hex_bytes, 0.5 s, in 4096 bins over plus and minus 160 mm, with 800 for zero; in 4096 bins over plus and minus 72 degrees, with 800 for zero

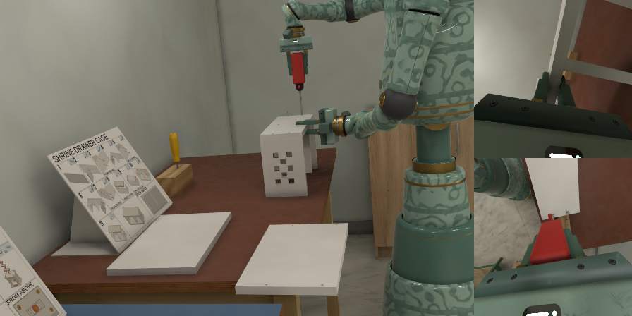R 204 140 2026, -1 100 0, -98 -1 20, 42. L 174 305 1822, -90 0 44, 0 100 -1, 17. Base. Camera 1297, -2 21 98, 99 11 0

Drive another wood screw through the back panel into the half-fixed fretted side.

7FD80481C800800800B5E800800800800800800FFF800800800
